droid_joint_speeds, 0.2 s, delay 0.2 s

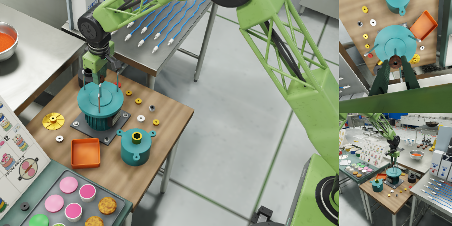R joints 0 44 93 0 43 0, 920 3 237, -1 0 -100, 0 100 0, 29. Torso joints 681. Base. Camera 417 723 1190, 19 -59 -78, -88 -45 12

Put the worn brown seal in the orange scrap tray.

[-0.22, -0.11, 0.08, 0.00, 0.03, 0.22, 1.00, 0.000, 0.000, 0.000, 0.00]
